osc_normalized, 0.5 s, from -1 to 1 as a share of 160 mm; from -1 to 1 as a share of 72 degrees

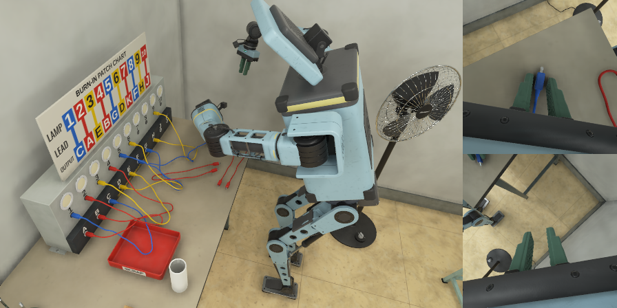R 441 -441 214, 14 21 -97, 84 -54 0, 22. L 445 -158 18, -32 -38 -86, -78 62 1, 22. Base. Camera 106 1056 1016, 18 -72 -67, -96 -28 5

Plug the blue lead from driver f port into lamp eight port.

[0.000, 0.000, 0.000, 0.000, 0.000, 0.000, 0.61, 0.000, 0.000, 0.000, 0.000, 0.000, 0.007, 1.00, 0.000, 0.000, 0.000]
